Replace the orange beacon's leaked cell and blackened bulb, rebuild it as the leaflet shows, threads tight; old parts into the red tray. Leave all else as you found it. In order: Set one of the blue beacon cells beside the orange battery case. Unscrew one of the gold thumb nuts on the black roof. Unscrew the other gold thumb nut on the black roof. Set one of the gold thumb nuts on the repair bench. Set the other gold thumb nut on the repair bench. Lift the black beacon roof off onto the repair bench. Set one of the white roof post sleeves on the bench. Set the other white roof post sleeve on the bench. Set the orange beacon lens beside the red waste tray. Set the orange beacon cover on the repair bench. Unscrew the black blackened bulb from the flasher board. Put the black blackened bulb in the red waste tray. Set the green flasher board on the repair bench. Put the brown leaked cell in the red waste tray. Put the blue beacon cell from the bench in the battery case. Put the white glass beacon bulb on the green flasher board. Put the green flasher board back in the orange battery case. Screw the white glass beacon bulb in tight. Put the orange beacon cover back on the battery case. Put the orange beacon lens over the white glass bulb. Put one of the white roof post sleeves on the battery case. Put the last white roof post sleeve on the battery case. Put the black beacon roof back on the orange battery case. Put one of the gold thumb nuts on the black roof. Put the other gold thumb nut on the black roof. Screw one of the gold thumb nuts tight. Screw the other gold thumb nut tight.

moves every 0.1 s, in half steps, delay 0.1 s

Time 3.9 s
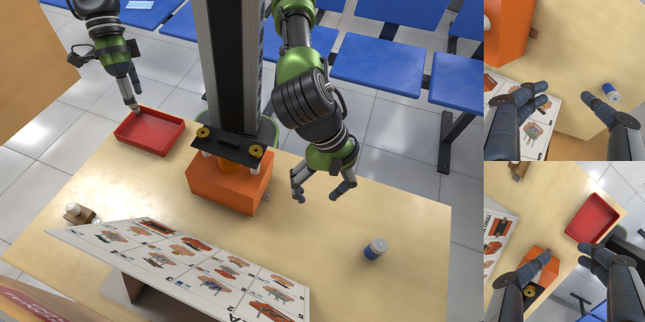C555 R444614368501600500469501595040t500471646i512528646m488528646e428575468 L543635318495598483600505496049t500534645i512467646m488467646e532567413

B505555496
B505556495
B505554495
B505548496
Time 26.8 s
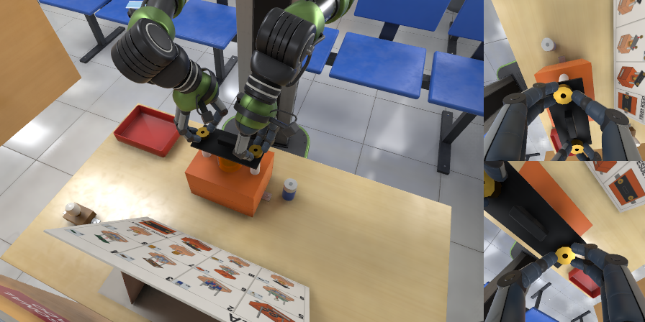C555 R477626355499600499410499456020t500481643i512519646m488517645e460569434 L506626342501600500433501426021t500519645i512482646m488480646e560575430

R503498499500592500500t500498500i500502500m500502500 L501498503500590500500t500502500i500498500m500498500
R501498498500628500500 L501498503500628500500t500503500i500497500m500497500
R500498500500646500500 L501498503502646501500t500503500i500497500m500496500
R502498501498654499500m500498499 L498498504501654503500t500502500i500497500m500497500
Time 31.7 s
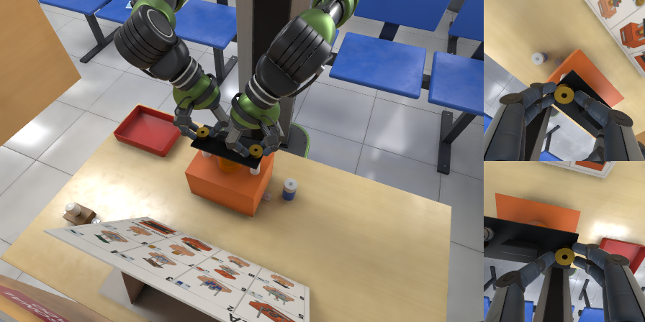C555 R477626355498600502410497543025t500478644i512521646m488519646e459573446 L506626342503600500400503505027t500523644i512480646m488478646e558573422

R499498502498652499500 L499498502501654503500i500498500m500499500
R500498500496646500500 L501498503501648503500t500501500i500497500m500499500
R501498498496612500500t500501499 L501496503504614502500
R501496498494568499500 Lt500502501m500499500
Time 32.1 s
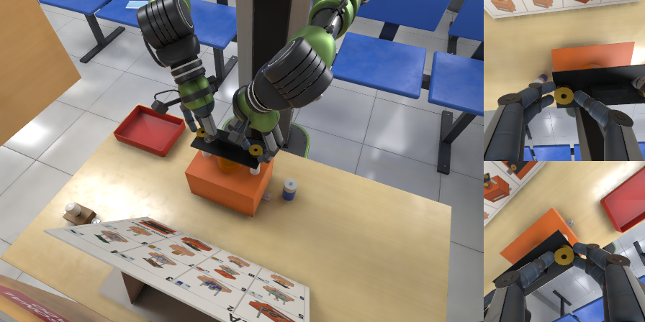C555 R477626355499600503458497591025t500478644i512521646m488519645e460574455 L506626342500600498427502569029t500523644i512477646m488477646e553570410

R502496501496530500500 L501498503503530499500m500499500
Li500499501
R501498503m500499500 L501498503m500499500
Lt500501500
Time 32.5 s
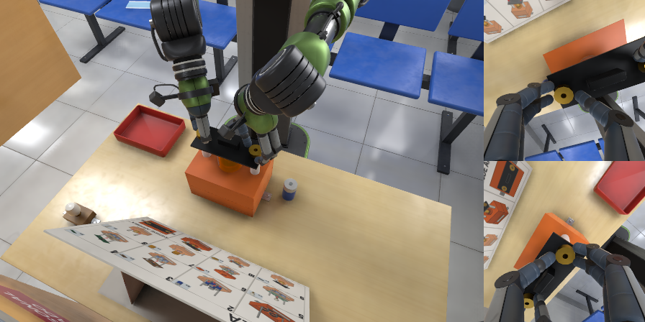C555 R477625354500600501471499596025t500478643i512521646m488519645e461574457 L506625342501600499437501578032t500525645i512476647m488476647e552569408

Rt500500503i500496501m500498502 Lt500496500i500505500m500505500
L499498502500498500500m500505500
R499500502500498500500m500502501 Li500506500m500505500
Rt500502500i500498499m500499500 Lt500499500i500501500m500501500
R501500503500484500500t500515494i500487495m500488495 L501500503500484500500t500489496i500508497m500509497
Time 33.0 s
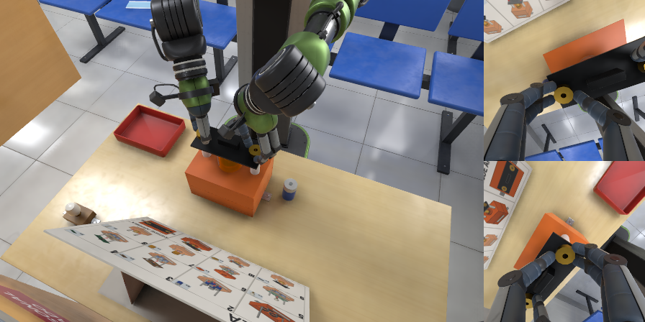C555 R477625354500600501470499595024t500478646i512519647m488519647e461574456 L506625342501600499436501577024t500522645i512481647m488480647e552569408

R501500503502444501500t500526488i500479491m500479492 L501500503498444499500t500479491i500516494m500517494
R501500503502402501500t500523489i500480492m500481492 L502500501498402499500t500474487i500520491m500522491
R501498503500370500500t500518493i500483494m500486495 L502498501498368499500t500477489i500517493m500520492
R501498503498352499500 L502498501500352500500t500478490
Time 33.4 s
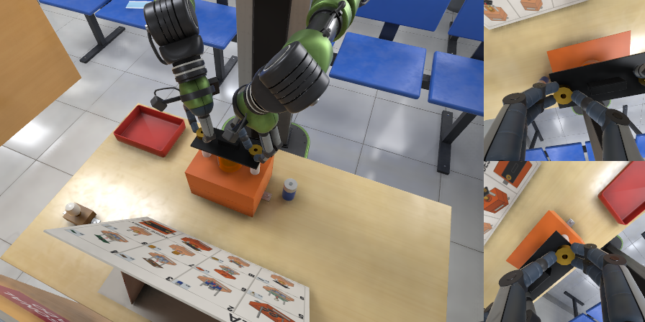C555 R477626355498600502441497581019t500481644i512518646m488516646e460574453 L506626342502600499415502553018t500518644i512484645m488482646e555571414

R501496503499346497500 L502496501499346502500i500516494
R501496503501342498500t500517493i500484494m500487496 L502496501499344502500
R501496503501344498500 L501498503497346501500i500515494m500519493
R501496503501354498500t500516494i500485495m500488496 L501496503497356501500t500479491
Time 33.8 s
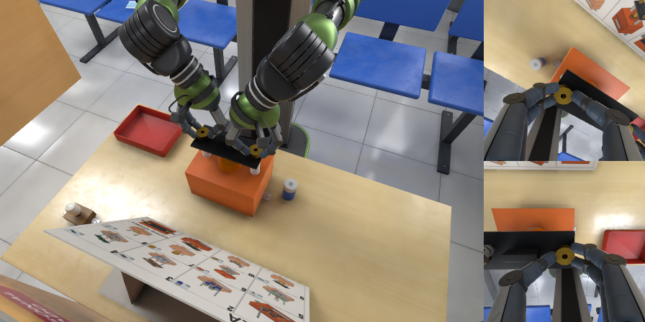C555 R477626355497600500400497498019t500481644i512518646m488516646e459571441 L506626342503600502408503461018t500518644i512484645m488482646e559574425

R501496503502396496500 L499496502496396503500m500518493
Rt500514495i500486495m500489496
R502498501503476499500
Rt500513495i500486495m500489496
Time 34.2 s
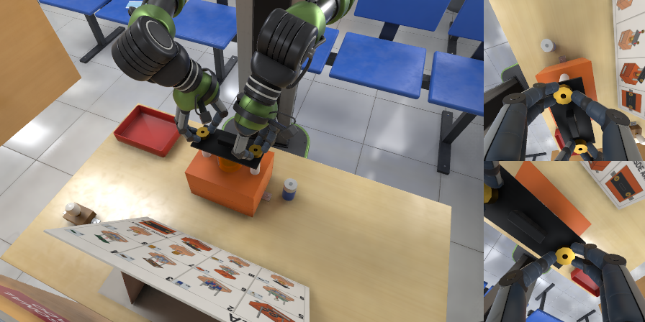C555 R477626355499600499411498455019t500481644i512518647m488516646e460569434 L506626342501600502434502425018t500518644i512484645m488482646e560575429

Rm500490496 L499496502498498499500t500480492i500515495
R504498502500500500500i500487495
hold
Rm500489496 Lt500481492i500514494m500517493
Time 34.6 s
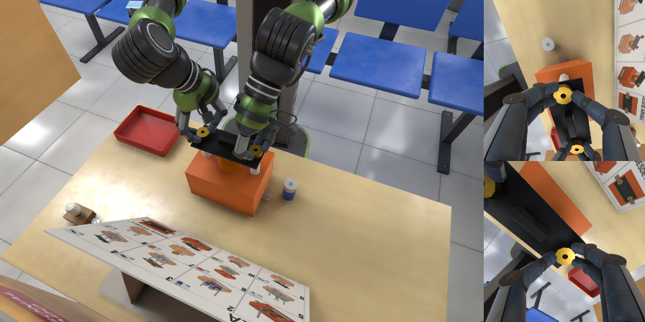C555 R477626355499600499411498454020t500481644i512518646m488517646e460568434 L506625342501600501435502424019t500518644i512484646m488481646e560575430

R501498503500500500500
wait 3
Rt500508498i500491498m500493498 Lt500489496i500509497m500511496
R502498501500510500500t500501500i500498500m500499500 L498498504500508500500t500498500i500502500m500502500
R502498501500548500500t500499500i500501500m500501500 L498498504500546500500t500501500i500499500m500499500
R502498501500592500500t500498500i500502500m500502500 L500498504500590500500t500502500i500498500m500498500
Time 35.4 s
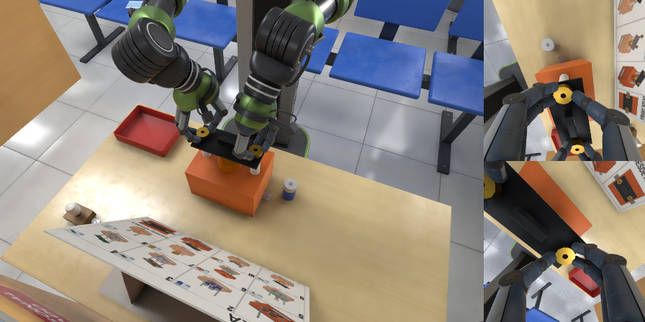C555 R477625355498600500406498465023t500479645i512520647m488519647e460569435 L506625342502600501426502433022t500520645i512482646m488480647e560574429

R502500501500628500500t500497500i500504500m500503500 L500500504500628500500t500503499i500497499m500497499
R499500502500646500500 L500500504502646501500m500497500
R501498503498654499500m500501499 L498498504501654503500i500498500
R501498503497656501500i500502500m500503500 L499496502501656503500
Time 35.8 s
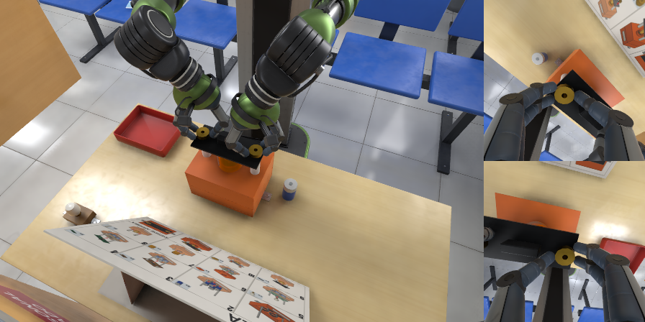C555 R477626355498600502405497532028t500477645i512523647m488521647e459572446 L506626342503600500400503494027t500523644i512480646m488477646e557573422

R502498501497654501500t500499500 L500496500501654503500i500498500m500499500
R500498500496650500500 L499496502502650501500t500500501i500498500
R501496498494614499500t500499500 L499496502504614502500i500498500
Rm500501500 Lt500501501i500498500m500499500
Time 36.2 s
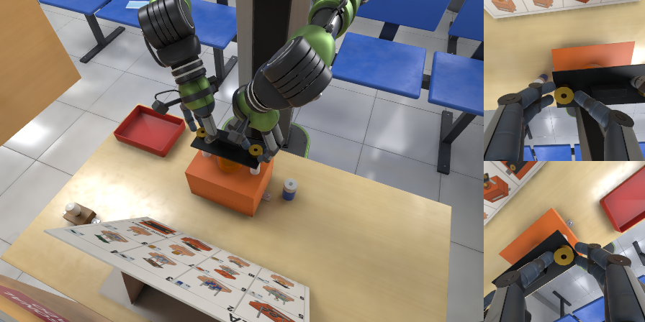C555 R477626355499600503464497593031t500476645i512524647m488523647e460574455 L506625342501600498431502573029t500523644i512478646m488477646e553570410

R503496499496528500500 L501498503503528499500t500502501i500498501
Rt500499501m500501500
hold
L501498503500500500500t500501500
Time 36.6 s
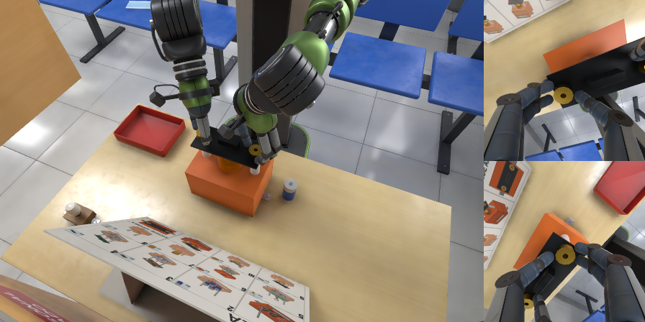C555 R477625354500600501470499596032t500475646i512524647m488524647e461574456 L506625342501600499437501577032t500525645i512476647m488476646e552569408

hold
R499500502t500506500i500494500m500495500 Lt500496500i500505500m500504500
R499500502500498500500
Rt500506500m500495500 Li500505500m500504500
Rt500503499i500497499m500498500 L501500503500498500500t500499500i500501500m500501500
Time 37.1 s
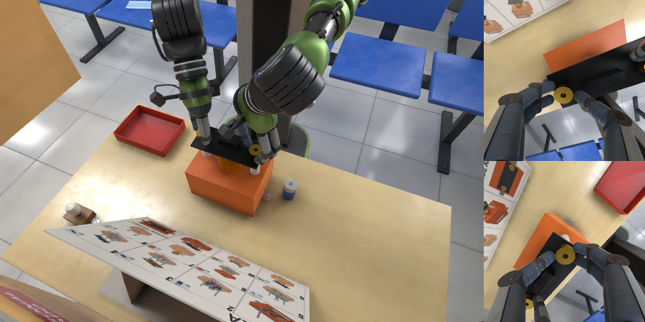C555 R477626354499600501470499595024t500479646i512520647m488520647e461574456 L506625342501600499437501577025t500521645i512480647m488479646e552569408

R501498503500482500500t500508497i500494498m500495499 L501500503500480500500t500490497i500508498m500507498
R500498504502440501500t500513495i500490496m500492497 L500500500498440499500t500479491i500517494m500516494
R500498504502398501500t500511495 L500498500498398499500t500472486i500522490m500522491
R500498504500366500500t500512496i500490497 L500498500498366499500t500476488i500518492m500519492
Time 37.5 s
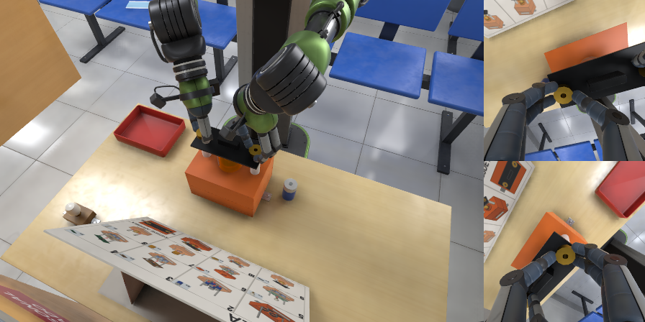C555 R477626355498600502447497585021t500480645i512518646m488517646e460574454 L506626342502600499419502559019t500518644i512484646m488482646e553570412

R501498503500352500500t500513495i500490497m500494498 L500496500499352502500t500478490i500516493m500518493
R501496503499344497500t500517494i500487496m500491497 L502496501499346502500t500479491i500515494m500517494
R501496503501344498500t500518493 L502496501499344502500
R499496502502344496500 L502496501497346501500t500480491m500516494
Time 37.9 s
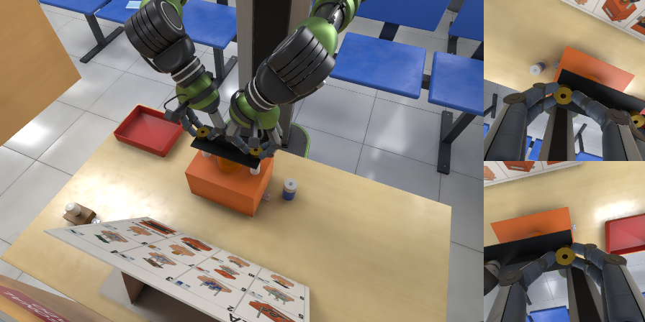C555 R477626355497600501404497529020t500480645i512518646m488517646e460572445 L506626342503600501401503490018t500518644i512484646m488482645e558574423

R499496502502358496500t500517494 L500496500497358501500t500480492i500514495m500515495
R499496502502400496500t500516494 L499496502496402503500t500481492
R502496501501444498500 L499496502496446503500
R502496501 Lt500482493
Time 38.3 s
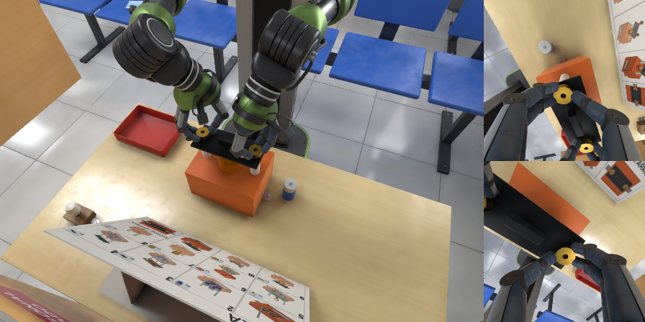C555 R477626355498600499410498457020t500481645i512519647m488517646e460569435 L506625342501600502433502426019t500518644i512483646m488482646e560575429

Rt500515495m500491497 Lt500483493i500514495m500515495
Rt500514495m500491497 Li500513495m500514495
Rt500513496i500488496m500492498 Lt500484494i500512495m500513495
Rt500506498i500494498m500496499 Lt500492497i500506498m500506498
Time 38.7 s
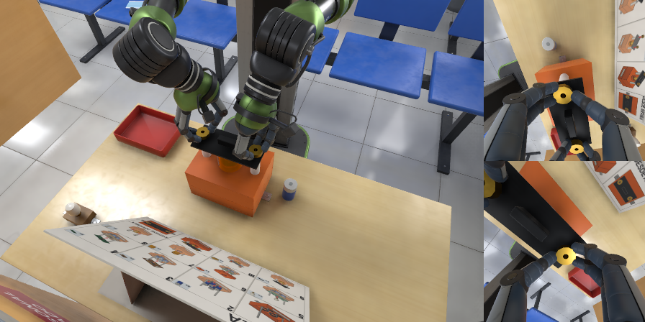C555 R477626355498600499411498454020t500481645i512519647m488518646e460569434 L506625342501600502435502424019t500518644i512483646m488481646e560575429

R500496500500502500500t500500499i500500501m500500499 Lt500501500i500500501m500500501
R500498500500530500500t500498500i500501500m500501500 L499498502500530500500t500502500i500499500m500499500
R500498500500574500500t500497500i500503500m500502500 L500498504501574498500t500503500i500497500m500498500
R500498500500616500500t500497500i500504499m500503500 L500500504501616498500t500503500i500497499m500497499
R500498500500640500500t500497500m500503500 L498500504500640500500
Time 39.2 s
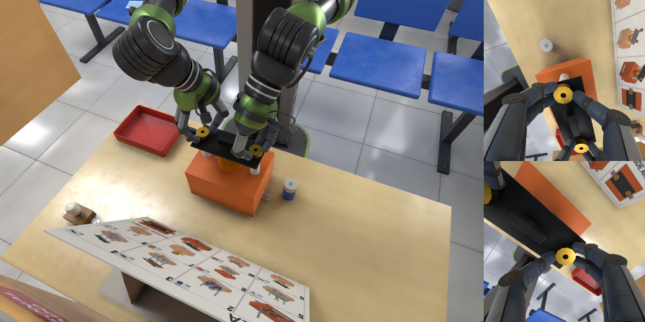C555 R477625355497600500401497483026t500478645i512522647m488521646e460570438 L506625342503600502415503447026t500523645i512480646m488479646e559574427

R499498502498650499500t500498500 L499498502499650502500m500498500
R501498503497654501500i500502500m500502500 L499496502500654504500i500497500
R502498501497654501500t500499500i500501500m500502500 L499496502501656503500t500501500m500499500
R502498501496654500500 L499496502501654503500t500502501
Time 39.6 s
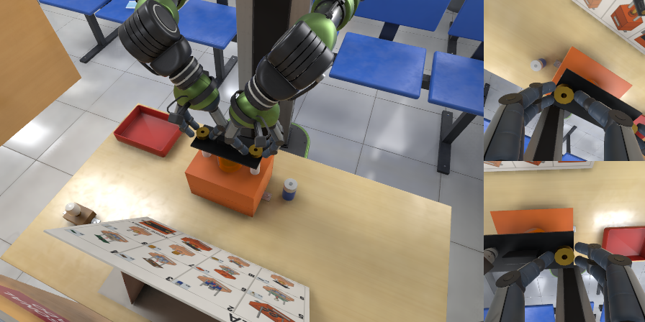C555 R477626355497600503422496563031t500476645i512524647m488523646e460573450 L506626342503600499404503529029t500523644i512477646m488477646e556572417

R501498498494630499500 L499496502502630501500
R501496498494584499500t500499500 L499496502504586502500i500499501m500499501
hold
R502496501497514501500 L501498503i500499500
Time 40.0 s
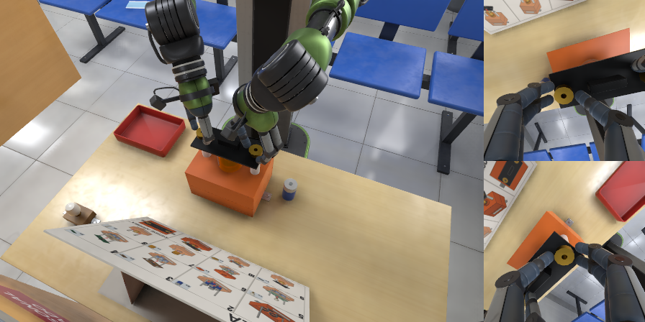C555 R477625354500600502467498594032t500475645i512525647m488524646e461574456 L506625342501600498434502575032t500525645i512476647m488476646e552569409

hold
hold
hold
R499500502t500503500i500497500m500497500 Lt500497500i500503500m500504500
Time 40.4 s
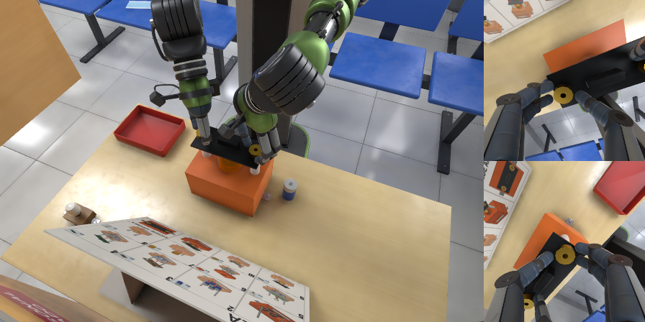C555 R477625354499600502470498595033t500474645i512525647m488524646e461574456 L506625342501600499437501577032t500525645i512476646m488476647e552569408

Rt500504500i500495500m500495500 L499500502498498499500t500495500i500504500m500506500
R499500502500498500500t500504500i500495500 Li500504500
R499500502500490500500t500504500i500495500m500495500 L501498503498490499500t500496500i500504500m500504500
R501500503502454501500t500503499i500497499m500498499 L501498503500454500500t500495498i500503499m500505498
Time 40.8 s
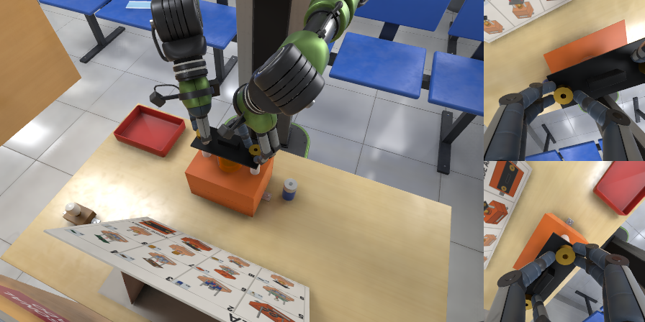C555 R477625354499600502467498594024t500479645i512519647m488520647e461574456 L506625342501600498434502575024t500521646i512480646m488480647e552569409

R501498503502410501500t500515494i500489496m500489496 L502498501500410500500t500485494i500511496m500513495
R503498504502374501500t500525488i500481492m500481492 L500500500500374500500t500477489i500516494m500520492
R501498503501354498500t500527487i500480492m500481493 L500498500500356500500t500479491i500514495m500518493
R501496503499346497500i500480492 L500496500497348501500m500518493
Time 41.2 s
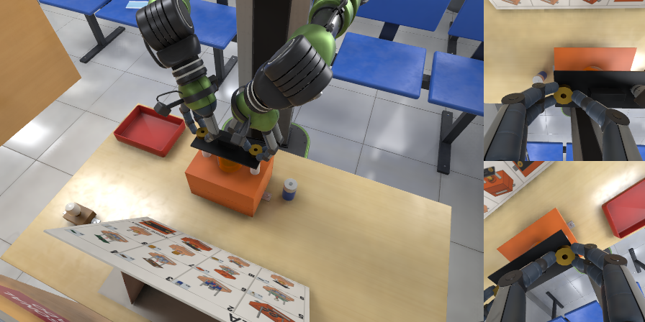C555 R477626355496600502422496563019t500481644i512518646m488516645e460574451 L506626342503600500404503529018t500519644i512484645m488482646e555572417

R501496503500344496500m500484494 L500496500497344501500
R501496503500346496500 L500496500497346501500m500516494
R501496503502350496500t500524489 L500496500496350503500t500481492i500512496
R501496503501386498500 L500496500496388503500
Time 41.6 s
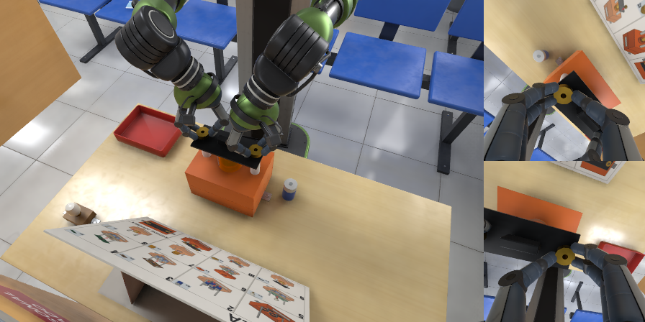C555 R477626355497600499404497473019t500481644i512518646m488516645e460570439 L506625342503600503421504438018t500519644i512483645m488483646e559574427

R501494503503432499500 L499496502496434503500
R502496501t500523490i500481493m500485494 L499496502497472501500t500482493
R502496501i500481492
Rt500522490
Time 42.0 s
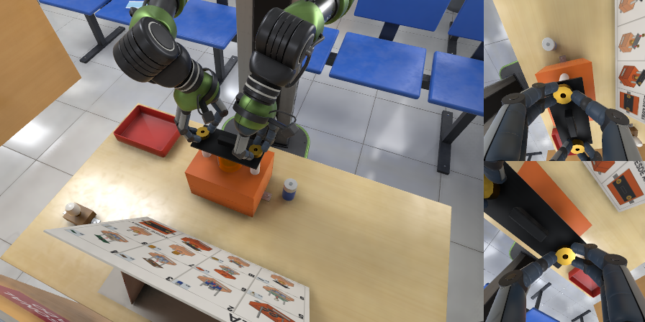C555 R477626355498600499411497454019t500481644i512518646m488516645e460569434 L506625342501600502435503424018t500518644i512483645m488482646e559575429

Rt500521491m500485494 Lt500484494i500511496m500515495
hold
Rt500513495i500488496m500491497 Lt500490497i500507498m500509497
Rt500502499i500498499m500498499 Lt500498500i500501500m500502500
R502496501500518500500t500499500i500501500m500501500 L499498502500518500500t500501500i500499500m500499500
R500496500500560500500t500498500i500502500m500502500 L501498503500560500500t500502500i500498500m500498500
R500498500498604499500t500497500i500502500m500502500 L500500504500604500500t500503499i500497499m500497499
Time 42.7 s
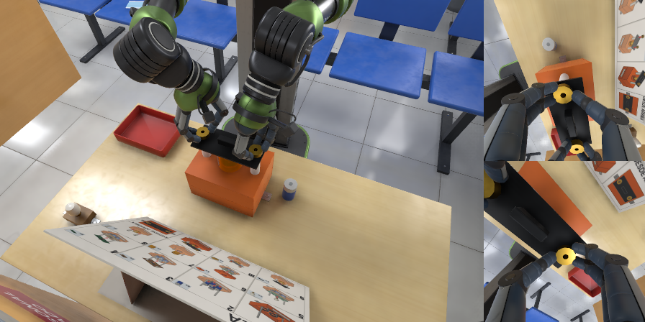C555 R477625355497600499409497458022t500480644i512520646m488519646e460569435 L506625342502600502432503427022t500520645i512481646m488480647e559574429

R500498500498636499500i500502500 L500500504500634500500
R499500502498650499500 L498498504500648500500t500502500i500498500
R501498503498654499500t500501500 L499496502499654502500t500501500
R501498503498654499500t500500501i500502500m500503500 L499496502501656503500m500498500
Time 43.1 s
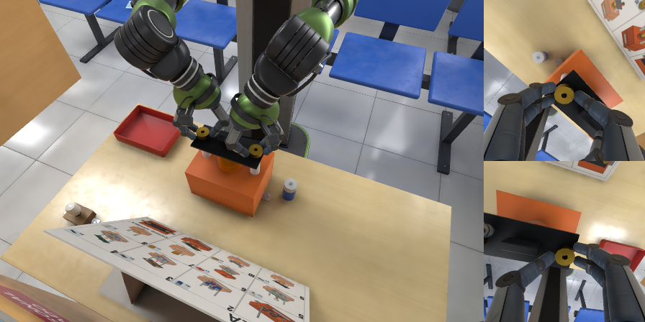C555 R477626355497600502404497529027t500477644i512522646m488520646e460573447 L506626342504600500401504490027t500523644i512479645m488478646e557573421

R500498500497654501500t500499501 L499498502501654503500i500498501
R501498498496640500500 L499498502504642502500t500501501
R501498498496598500500 L499496502504600502500t500502501i500498501
R503496499496554500500
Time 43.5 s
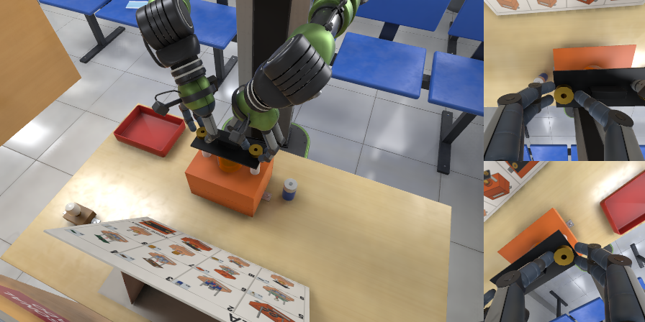C555 R477626354499600503462497592030t500476645i512524646m488523646e461574455 L506625342501600498430503571031t500525645i512477646m488476646e552570410

Rt500499500 Lm500499500
Rm500501500 L501498503501506498500i500499500
R501498503t500498500 L501498503
Rt500500501 Lt500499500i500501500
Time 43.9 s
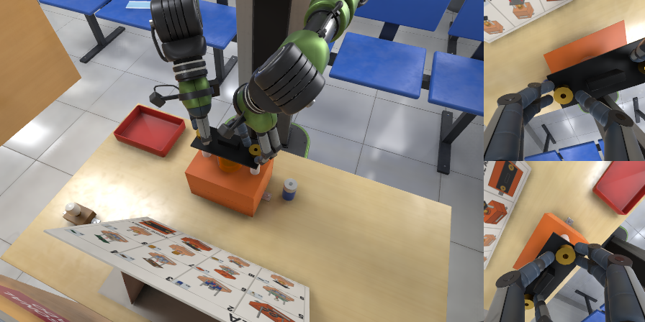C555 R477625354499600502470498595031t500476645i512524646m488524646e461574456 L506625342501600498437502577032t500525645i512476647m488476646e552569409

R499500502t500504500i500496500m500496500 Lt500495500i500505500m500504500
R499500502500498500500
Rt500505500i500496500 L501500503500498500500t500495500i500505500
Ri500496500m500496500 Lt500497500m500504500
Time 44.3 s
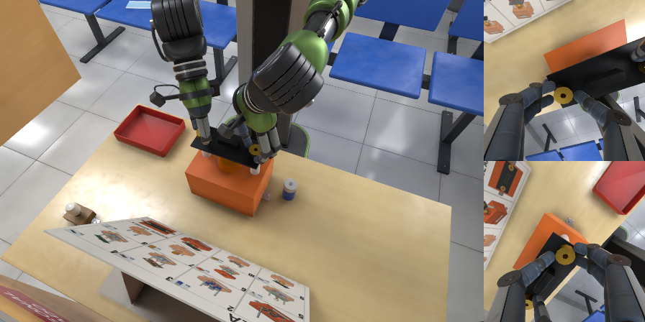C555 R477625354499600502470498595025t500478645i512521646m488521646e461574456 L506625342502600498437502577025t500521645i512480647m488478646e551569409

R500498504500470500500t500504499m500498500 L501500503498470499500t500497499i500502499m500501500
R500498504500428500500t500515494i500489497m500490497 L502498501498428499500t500490496i500507497m500507498
R500500504500386500500t500525488i500482493m500483494 L502500501498386499500t500485494i500511496m500510497
R501498503500360500500t500522489i500484493m500486494 L500498500499360502500m500511496
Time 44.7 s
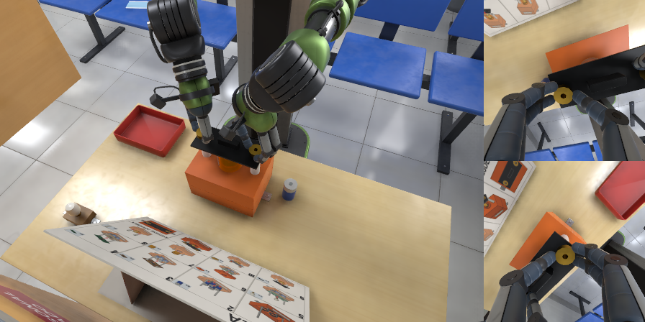C555 R477625354498600503443497582020t500480645i512518646m488517645e460574454 L506625342503600499416503555020t500519645i512483646m488481646e554571413

R501498503500348500500t500521491i500484494m500488496 L500498500499348502500t500484493i500510496m500511496
R501498503501344498500t500520492i500485494m500489496 L502498501499344502500t500482492i500511496m500512495
R501496503501344498500 L501496503497344501500
R501496503502346496500 L501496503497348501500t500482492i500512496m500513495
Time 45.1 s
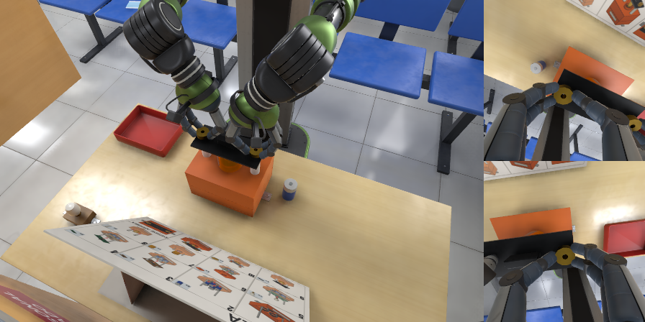C555 R477626355496600500401496512019t500481644i512518646m488516645e460572443 L506625342504600502404504473019t500519644i512484645m488482645e558574424

R501496503502368496500 L499496502496370503500t500481491
R501496503502414496500 L499496502496416503500i500513495m500513495
R501496503501456498500 L499496502496458503500t500481492
Lt500481492i500514495m500514495
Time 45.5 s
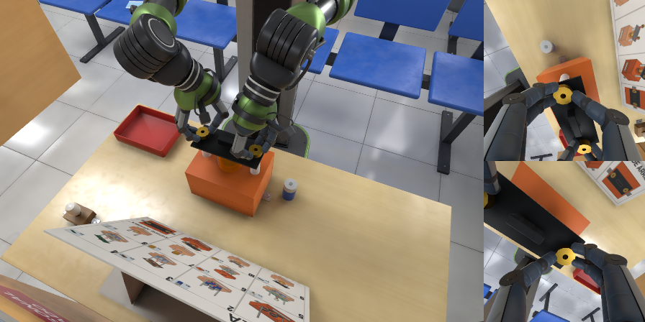C555 R477625355497600499410497457019t500482644i512519646m488517645e460569435 L506625342502600503432503427018t500518644i512483646m488481645e559574429

Lm500515495
hold
Rt500515495i500487496m500490497 Lt500484494i500512496m500512496
Rt500506498i500495499m500496499 Lt500494498i500505499m500505499
R500498500500506500500t500499500i500501500m500501500 L498496504500506500500t500501500i500499500m500499500
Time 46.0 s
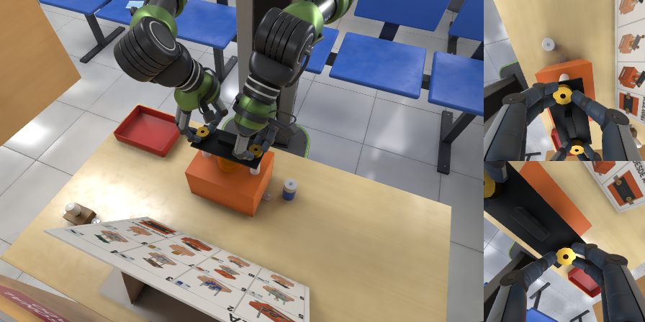C555 R477625355497600499411497454020t500481645i512519646m488517646e460569434 L506625342502600502435503424019t500518644i512483646m488481646e559574429

R500498500500542500500t500498500i500502500m500502500 L500498504500542500500t500502500i500498500m500498500
R500498500500588500500t500497500i500503500m500503500 L500498504501586498500t500503500i500497500m500497500
R500498500500626500500i500503500 L500500504500624500500
R499500502498644499500m500502500 L498498504500644500500m500499500
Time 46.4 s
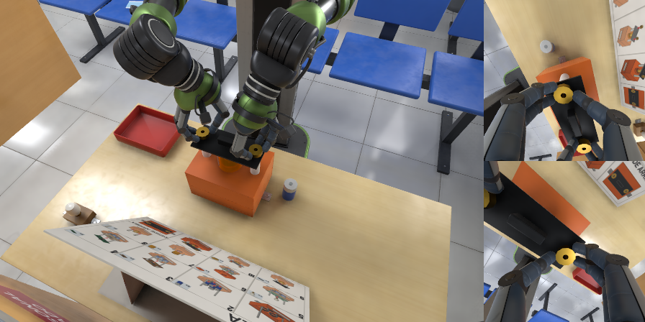C555 R477625354496600500402496480026t500478645i512522647m488521646e460570439 L506625342503600502417504444026t500522645i512480646m488479646e559574427

R499500502498652499500 L499498502501652503500
R501498503498654499500t500499500 L499496502501656503500
R501498503498654499500 L499496502501656503500i500498500m500499500
R502498501496650500500 L499496502502652501500t500501500
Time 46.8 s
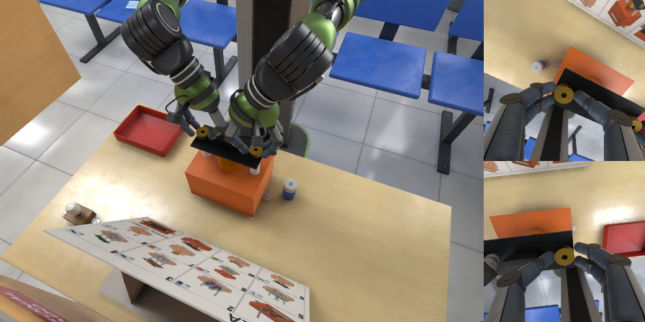C555 R477625355497600503420496559029t500477645i512523647m488522646e460574451 L506625342504600499403504525027t500523645i512480646m488478646e555572416

R501498498496616500500 L499496502502618501500i500498500
R501496498493570501500m500501500 L498496504504572502500i500498500m500499500
Rt500499500 L500498504t500502500i500498500
R501498503497510501500i500501500m500502500 Lt500502500m500499500
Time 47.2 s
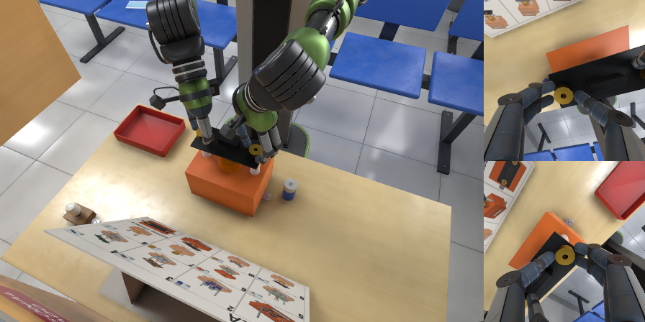C555 R477625354499600502469497595029t500477645i512523647m488523646e461574455 L506625342501600498436503577030t500524645i512477646m488477646e552569409

Rt500498500 L501500503501502498500t500502501
hold
hold
hold
